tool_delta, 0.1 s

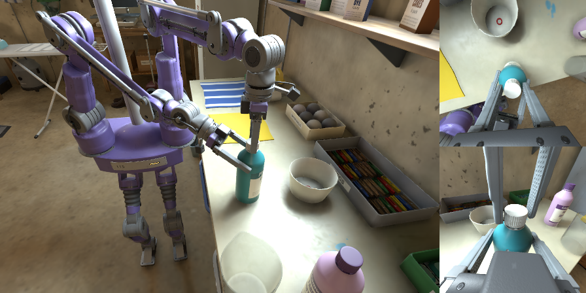R 94 441 514, 82 41 -40, -43 0 -90, 77. L 92 380 515, 0 100 0, -6 0 -100, 44. Camera 596, 0 61 80, 100 0 0

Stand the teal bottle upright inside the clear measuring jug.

R500499500501500500491 L500500500500500501514
